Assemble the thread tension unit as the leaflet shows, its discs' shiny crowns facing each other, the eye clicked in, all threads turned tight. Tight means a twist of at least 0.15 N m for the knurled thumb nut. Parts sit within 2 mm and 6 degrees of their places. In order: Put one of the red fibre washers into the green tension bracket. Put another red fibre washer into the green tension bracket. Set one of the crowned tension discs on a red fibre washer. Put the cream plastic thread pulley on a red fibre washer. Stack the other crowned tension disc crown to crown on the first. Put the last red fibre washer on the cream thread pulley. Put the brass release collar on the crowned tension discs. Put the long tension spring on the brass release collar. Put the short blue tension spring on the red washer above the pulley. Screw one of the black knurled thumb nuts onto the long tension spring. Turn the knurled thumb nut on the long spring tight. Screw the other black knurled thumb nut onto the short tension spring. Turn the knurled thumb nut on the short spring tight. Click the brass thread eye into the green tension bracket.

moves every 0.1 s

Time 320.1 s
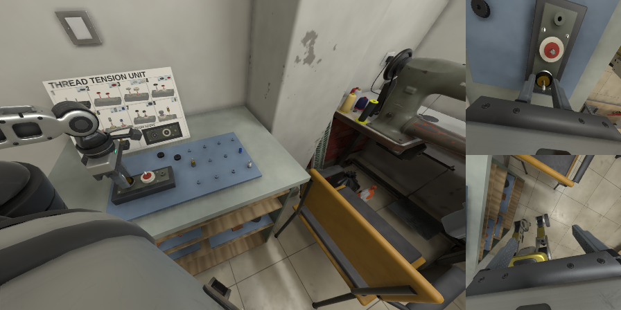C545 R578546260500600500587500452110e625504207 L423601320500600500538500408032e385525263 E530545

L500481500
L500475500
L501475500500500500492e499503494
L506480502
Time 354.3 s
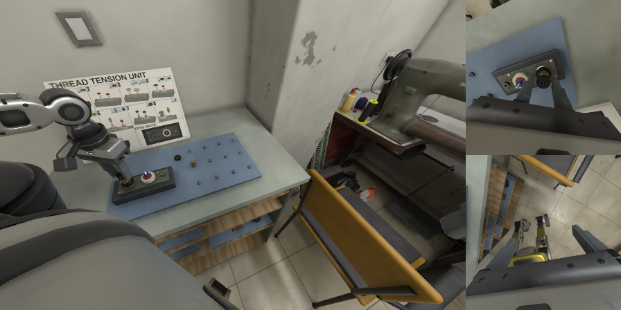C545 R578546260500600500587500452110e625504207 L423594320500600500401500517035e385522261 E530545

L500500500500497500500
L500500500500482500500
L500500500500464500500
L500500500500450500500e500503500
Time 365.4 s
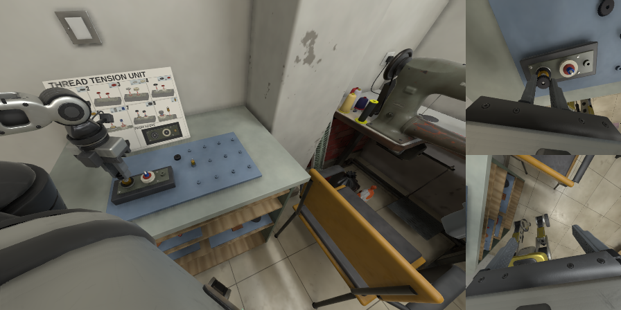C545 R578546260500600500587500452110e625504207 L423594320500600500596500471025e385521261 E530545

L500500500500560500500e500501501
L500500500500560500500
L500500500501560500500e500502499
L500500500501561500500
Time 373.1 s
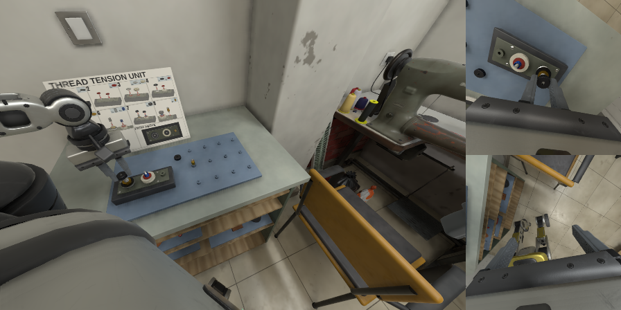C545 R578546260500600500587500452110e625504207 L423594320500600500420500440025e385522261 E530545

hold
L500500500500502500500
hold
hold
hold
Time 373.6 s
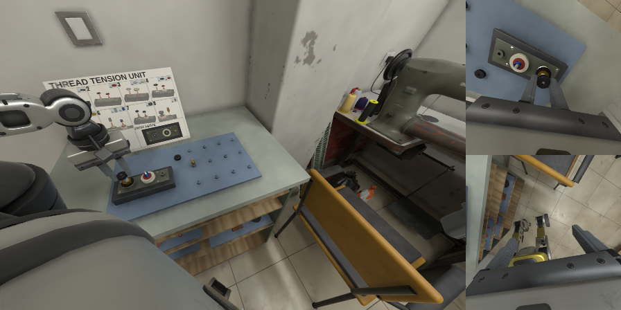C545 R578546260500600500587500452110e625504207 L423594320500600500419500441025e385522261 E530545

L500500500500510500500
L500500500500520500500
L500500500500523500500
L500500500500521500500
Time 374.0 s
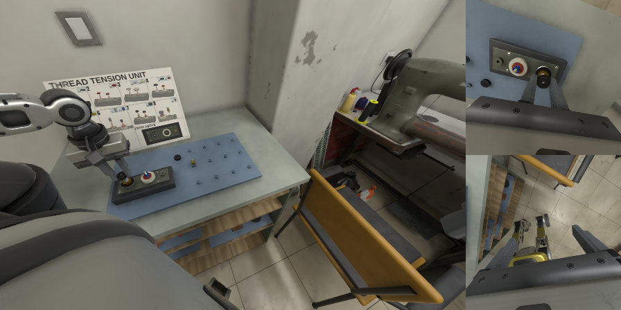C545 R578546260500600500587500452110e625504207 L423594320500600500409500459025e385522261 E530545

L500500500500518500500
L500500500500514500500e499502498
L500500500500509500500
L500500500500505500500
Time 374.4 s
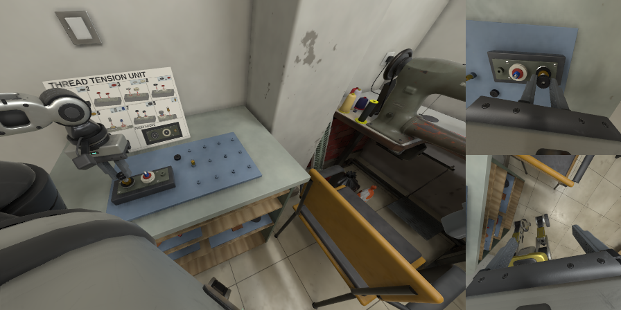C545 R578546260500600500587500452110e625504207 L423594320500600500402500479025e385522261 E530545

hold
hold
L500500500500501500500
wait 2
L500500500500510500500
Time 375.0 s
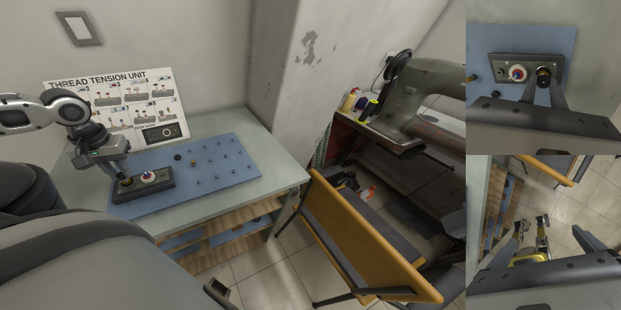C545 R578546260500600500587500452110e625504207 L423594320500600500402500480025e385522261 E530545

L500500500500519500500
L500500500500522500500
L500500500500520500500
L500500500500518500500e499503499
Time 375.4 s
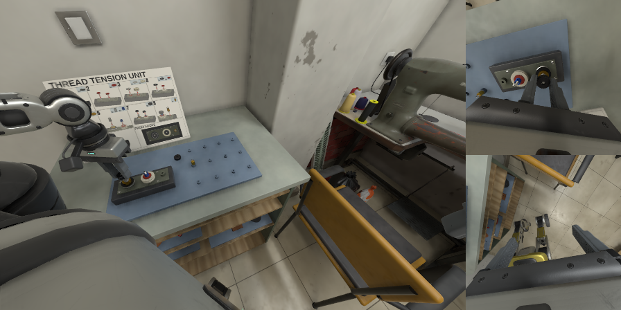C545 R578546260500600500587500452110e625504207 L423594320500600500400500508025e385521261 E530545

L500500500500515500500
L500500500500510500500
L500500500500505500500
hold
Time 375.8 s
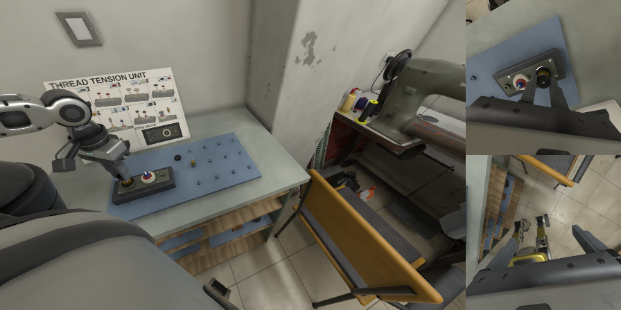C545 R578547260500600500587500452110e625504207 L423594320500600500403500522025e385522261 E530545

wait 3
L500500500500501500500
hold
hold
L500500500500501500510
hold
hold
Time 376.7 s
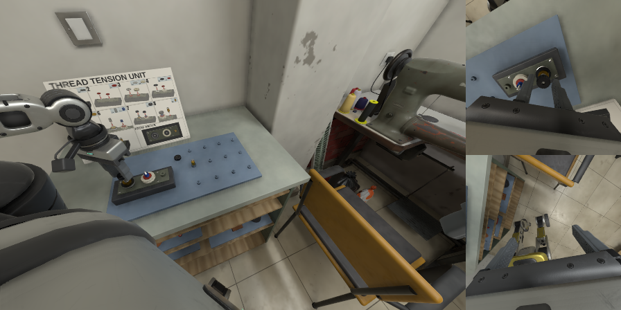C545 R578546260500600500587500452110e625504207 L423594320500600500403500523035e385522261 E530545

hold
hold
hold
L500492500
L500484500500499500503
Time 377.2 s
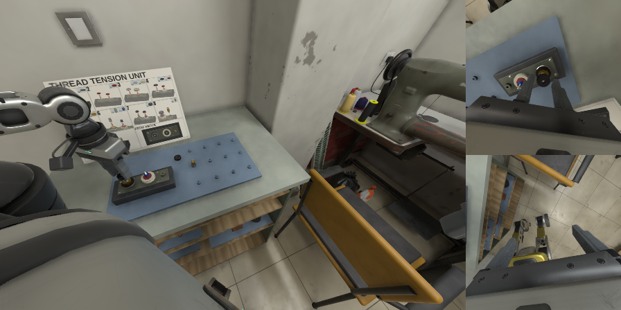C545 R578546260500600500587500452110e625504207 L423592320500600500403500524035e385522261 E530545

L502484503500493500500
L505490507500485500500
L511496515500471500500
L515499521499458500500
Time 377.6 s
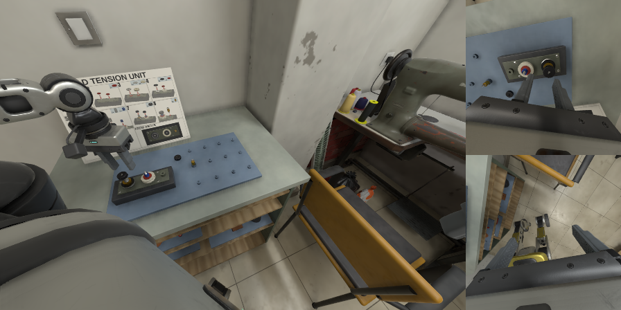C545 R578546260500600500587500452110e625504207 L427588325500600500400500492038e385522265 E530545

L519503525500449500500e504509535
L520507527500444500500e507512538
L520511528500442500500e508513537
L520514528500441500500
